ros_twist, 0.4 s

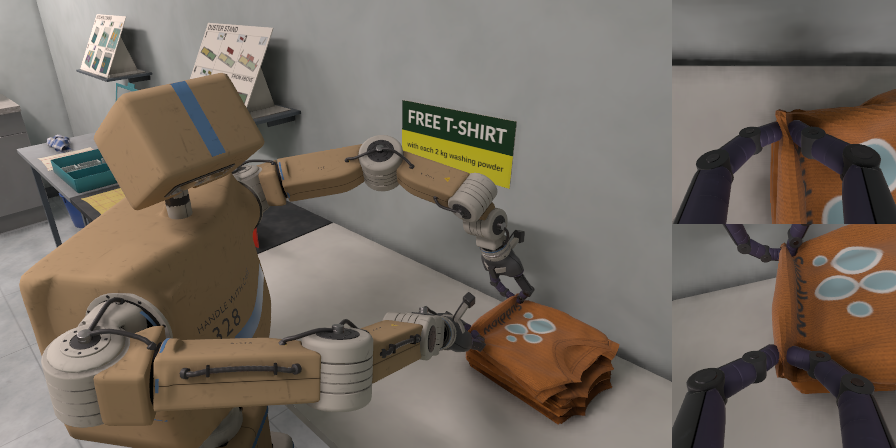R 510 210 892, 42 75 -52, 74 -61 -29, 2, tips 0 -10 144, 0 9 144. L 615 341 895, 37 22 -90, 76 -63 15, 1, tips 0 10 144, 0 -7 144. Base. Camera 419 -692 1579, -18 88 -44, 98 17 -5

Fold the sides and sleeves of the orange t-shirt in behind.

right_twist: {linear: {x: 0.024, y: -0.017, z: 0.071}, angular: {x: -0.15, y: -0.18, z: 0.00}}
right_gripper: {position: 0.000}
right_thumb: {thumb_x: 0.000, thumb_y: 0.000, thumb_z: 0.000}
right_index: {index_x: 0.000, index_y: 0.000, index_z: 0.000}
left_twist: {linear: {x: 0.027, y: -0.017, z: 0.072}, angular: {x: -0.08, y: -0.11, z: 0.00}}
left_gripper: {position: 0.000}
left_thumb: {thumb_x: 0.000, thumb_y: 0.000, thumb_z: 0.000}
left_index: {index_x: 0.000, index_y: 0.000, index_z: 0.000}
cmd_vel: {linear: {x: 0.000, y: 0.000}, angular: {z: 0.000}}
